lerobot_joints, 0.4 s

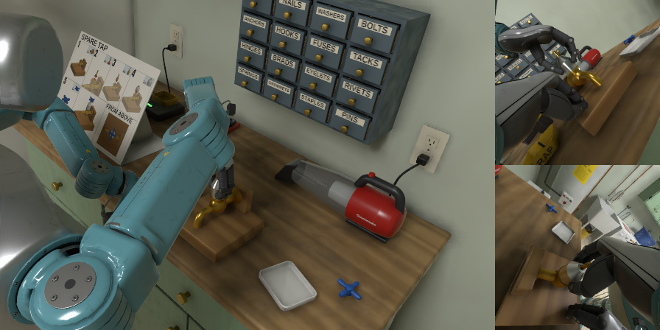R joints 113 -13 -121 43 116 -115 162, 515 -58 131, -1 0 -100, -43 -90 0, 29, tips 8 26 123, 24 71 125, 6 68 124. L joints 92 32 -113 129 -1 -66 98, 462 8 49, 42 -24 -87, -75 45 -49, 0, tips 15 -49 121, 24 -51 126, 6 -51 125. Torso joints 305. Base. Camera -94 -546 713, 69 47 -55, 61 -78 11
{"right_j1.pos": 113.2, "right_j2.pos": -13.2, "right_j3.pos": -121.3, "right_j4.pos": 42.5, "right_j5.pos": 116.0, "right_j6.pos": -115.4, "right_j7.pos": 161.7, "right_grip.pos": 30, "right_thumb_x.pos": 8.2, "right_thumb_y.pos": 25.9, "right_thumb_z.pos": 122.9, "right_index_x.pos": 24.0, "right_index_y.pos": 71.1, "right_index_z.pos": 125.0, "right_middle_x.pos": 6.1, "right_middle_y.pos": 68.2, "right_middle_z.pos": 124.2, "left_j1.pos": 92.3, "left_j2.pos": 32.2, "left_j3.pos": -113.0, "left_j4.pos": 129.0, "left_j5.pos": -0.9, "left_j6.pos": -65.6, "left_j7.pos": 98.1, "left_grip.pos": 0, "left_thumb_x.pos": 15.5, "left_thumb_y.pos": -48.7, "left_thumb_z.pos": 121.4, "left_index_x.pos": 24.5, "left_index_y.pos": -50.7, "left_index_z.pos": 125.6, "left_middle_x.pos": 6.1, "left_middle_y.pos": -51.0, "left_middle_z.pos": 125.0, "t1.pos": 304.9, "forward.pos": 0.0, "left.pos": 0.0, "turn_left.pos": 0.0}

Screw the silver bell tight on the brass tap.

{"right_j1.pos": 113.0, "right_j2.pos": -13.3, "right_j3.pos": -121.5, "right_j4.pos": 41.4, "right_j5.pos": 115.5, "right_j6.pos": -115.5, "right_j7.pos": 160.9, "right_grip.pos": 32, "right_thumb_x.pos": 7.7, "right_thumb_y.pos": 24.4, "right_thumb_z.pos": 123.0, "right_index_x.pos": 24.0, "right_index_y.pos": 72.4, "right_index_z.pos": 125.1, "right_middle_x.pos": 6.1, "right_middle_y.pos": 70.0, "right_middle_z.pos": 124.4, "left_j1.pos": 91.8, "left_j2.pos": 32.1, "left_j3.pos": -113.4, "left_j4.pos": 128.4, "left_j5.pos": -0.6, "left_j6.pos": -65.1, "left_j7.pos": 98.2, "left_grip.pos": 0, "left_thumb_x.pos": 16.8, "left_thumb_y.pos": -57.8, "left_thumb_z.pos": 117.4, "left_index_x.pos": 21.6, "left_index_y.pos": -41.2, "left_index_z.pos": 122.1, "left_middle_x.pos": 5.3, "left_middle_y.pos": -41.8, "left_middle_z.pos": 120.8, "t1.pos": 304.5, "forward.pos": 0.0, "left.pos": -0.1, "turn_left.pos": 0.0}
